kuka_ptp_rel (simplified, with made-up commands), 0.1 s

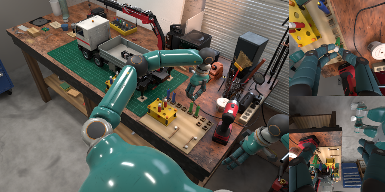R joints 118 100 -62 134 124 -78 -108, 361 -191 989, 4 33 -94, -99 12 0, 110, tips 0 -64 146, 12 63 147, -12 63 147. L joints 132 43 -88 67 -70 96 18, 590 83 951, -6 5 -100, 84 -54 -8, 3, tips 0 11 146, 12 -12 147, -12 -5 145. Torso joints 368. Base. Camera -227 -184 1735, 60 41 -69, 57 -82 0

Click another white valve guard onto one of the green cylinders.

R: GRIP(109.9)
L: PTP_REL {A1 0.24, A2 -0.03, A3 -0.94, A4 0.10, A5 0.51, A6 -0.68, A7 -0.11}
L: GRIP(0.0)
